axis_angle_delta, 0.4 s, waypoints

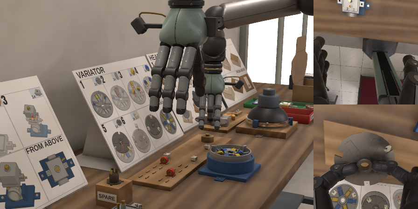R 581 -386 950, 0 3 -100, -27 96 3, 20, tips 0 -21 128, 23 89 139, 0 17 130, -23 88 140. L 414 253 1152, 0 0 -100, 0 -100 0, 126, tips 0 76 145, 23 -74 147, 0 -74 147, -23 -74 147. Base. Camera 110 1018 1309, 41 -89 -21, -91 -42 0

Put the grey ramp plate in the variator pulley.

right position: -5.4 8.3 0.9; rotation: 0.01 0.02 -1.00 9.4; gripper: 0.5; thumb: 0.0 1.2 -0.6; index: 0.0 -1.0 0.5; middle: 0.0 -2.0 -1.1; ring: 0.0 0.1 0.0
left position: 0.0 0.0 0.0; rotation: -0.85 -0.52 0.09 0.1
base: 0.0 0.0 0.0
